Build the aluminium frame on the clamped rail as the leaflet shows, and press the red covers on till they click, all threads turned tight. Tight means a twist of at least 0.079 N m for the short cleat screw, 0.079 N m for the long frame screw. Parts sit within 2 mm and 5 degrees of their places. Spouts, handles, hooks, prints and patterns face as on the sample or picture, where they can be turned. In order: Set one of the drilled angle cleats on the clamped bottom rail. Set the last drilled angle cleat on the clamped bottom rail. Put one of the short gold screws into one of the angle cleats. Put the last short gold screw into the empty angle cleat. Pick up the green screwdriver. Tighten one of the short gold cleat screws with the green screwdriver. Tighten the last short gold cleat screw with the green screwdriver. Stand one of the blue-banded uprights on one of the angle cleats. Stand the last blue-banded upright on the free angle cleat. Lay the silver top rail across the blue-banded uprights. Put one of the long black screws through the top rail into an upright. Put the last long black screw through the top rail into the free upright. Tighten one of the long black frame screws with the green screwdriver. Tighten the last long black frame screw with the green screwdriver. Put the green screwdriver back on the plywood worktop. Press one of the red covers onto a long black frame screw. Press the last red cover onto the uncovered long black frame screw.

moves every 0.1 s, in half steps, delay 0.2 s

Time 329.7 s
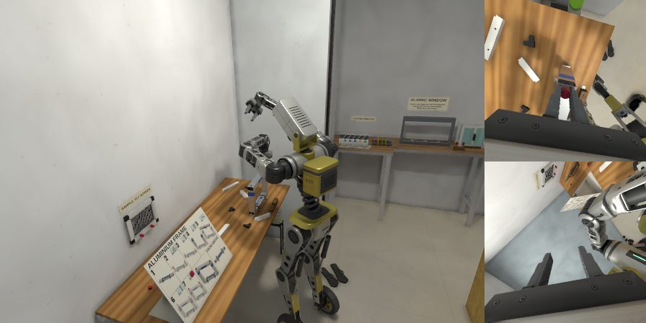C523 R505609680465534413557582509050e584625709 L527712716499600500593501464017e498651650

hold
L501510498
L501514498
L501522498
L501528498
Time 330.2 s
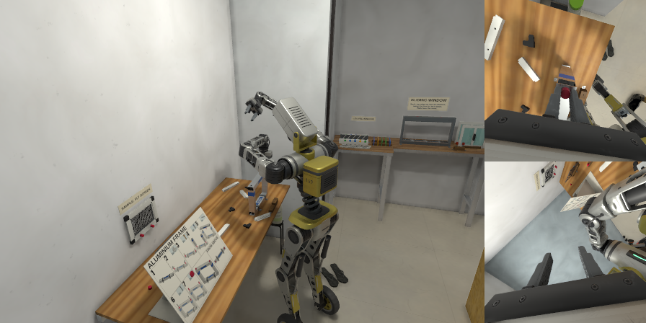C523 R505608680465534413557582509050e584625709 L527712716499600501593501464017e498651650

L500534500
L500536500
hold
hold
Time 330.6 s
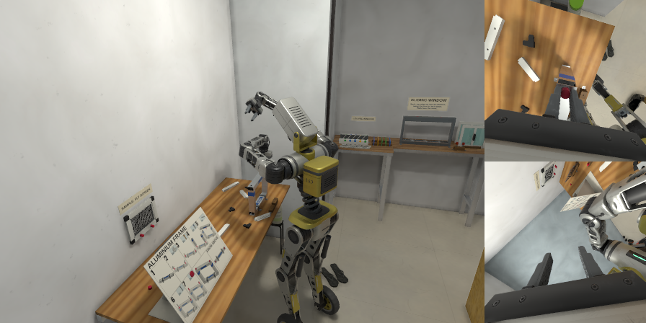C523 R505608679465535413557582510050e584625709 L527712716499600501593501464017e498652650

L501528498
L501520498
L501512498
L501504498
hold
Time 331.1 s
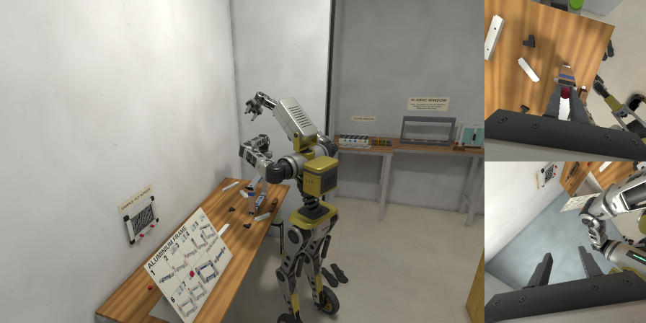C523 R505609680465534413557582509050e584625709 L527712716499600500593501464017e498652650

hold
hold
L500504500500500500514
hold
hold
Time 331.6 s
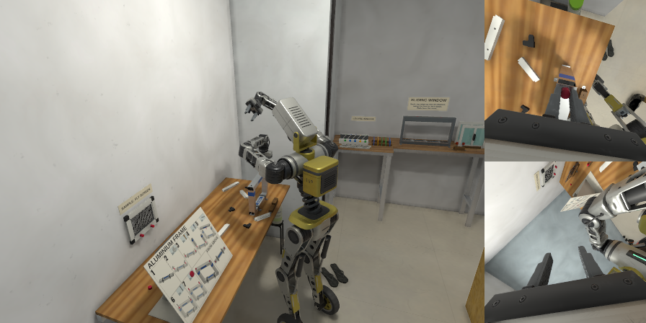C523 R505608680465534413557582509050e584625709 L527712716499600500593501464031e498652650

hold
L500492500
L500482500
L500466500
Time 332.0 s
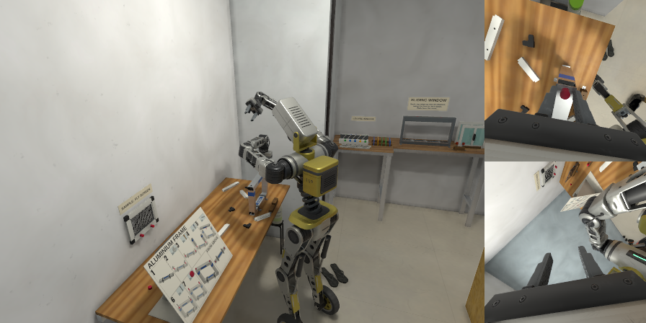C523 R505608680465534413557582509050e584625709 L527712716499600500593501464031e498651650

L500448500
L500434500
L501428498
L501436498
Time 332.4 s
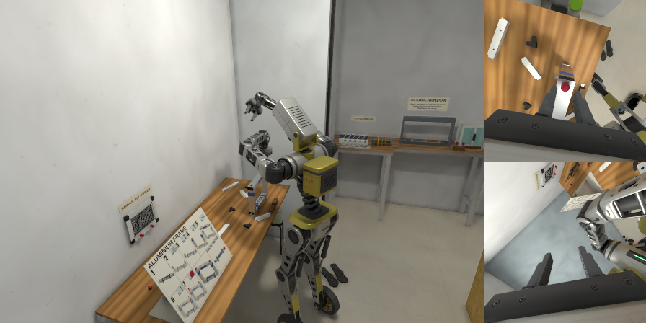C523 R505608680465534413557582509050e584625709 L527701716499600501593501464031e498646649

L500456500
L500476500
hold
hold
